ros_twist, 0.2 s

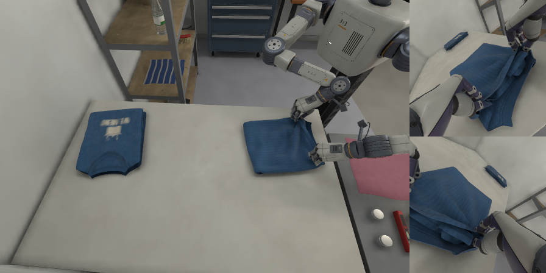R 396 121 847, 5 -2 -100, 93 -36 5, 2, tips 14 39 125, 21 55 126, 4 56 127, -13 48 122, -27 49 109. L 462 308 844, -4 -14 -99, -75 66 -6, 0, tips 17 -40 125, 22 -53 127, 3 -54 124, -11 -44 120, -28 -49 109. Base. Camera 1064 439 1641, -24 -48 -84, -88 48 -2

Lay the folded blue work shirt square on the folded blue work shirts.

right_twist: {linear: {x: 0.000, y: 0.000, z: 0.000}, angular: {x: 0.00, y: 0.00, z: 0.00}}
right_gripper: {position: 0.000}
right_thumb: {thumb_x: 0.000, thumb_y: 0.000, thumb_z: 0.000}
right_index: {index_x: 0.000, index_y: 0.000, index_z: 0.000}
right_middle: {middle_x: 0.000, middle_y: 0.000, middle_z: 0.000}
right_ring: {ring_x: 0.000, ring_y: 0.000, ring_z: 0.000}
right_little: {little_x: 0.000, little_y: 0.000, little_z: 0.000}
left_twist: {linear: {x: -0.005, y: 0.001, z: -0.030}, angular: {x: -0.03, y: -0.11, z: 0.00}}
left_gripper: {position: 0.000}
left_thumb: {thumb_x: 0.000, thumb_y: 0.000, thumb_z: 0.000}
left_index: {index_x: 0.000, index_y: 0.000, index_z: 0.000}
left_middle: {middle_x: 0.000, middle_y: 0.000, middle_z: 0.000}
left_ring: {ring_x: 0.000, ring_y: 0.000, ring_z: 0.000}
left_little: {little_x: 0.000, little_y: 0.000, little_z: 0.000}
cmd_vel: {linear: {x: 0.000, y: 0.000}, angular: {z: 0.00}}
